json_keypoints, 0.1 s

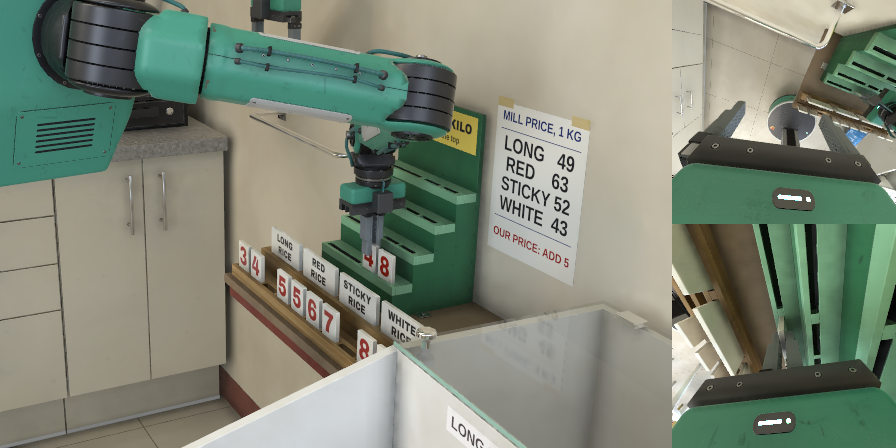R 613 -134 102, 0 0 -100, 99 -17 0, 7. L 636 202 400, 0 0 -100, 0 -100 0, 110. Base. Camera -446 -1345 675, 60 74 -31, 78 -62 2
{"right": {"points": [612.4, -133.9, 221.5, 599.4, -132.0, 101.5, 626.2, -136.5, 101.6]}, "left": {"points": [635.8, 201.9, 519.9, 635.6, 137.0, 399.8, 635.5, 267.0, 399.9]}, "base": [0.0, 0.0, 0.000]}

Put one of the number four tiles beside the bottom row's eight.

{"right": {"points": [611.4, -134.5, 221.6, 590.1, -131.1, 101.5, 633.5, -138.6, 101.7]}, "left": {"points": [635.8, 201.7, 519.8, 635.7, 136.8, 399.7, 635.5, 266.8, 399.9]}, "base": [0.1, 0.1, 0.000]}
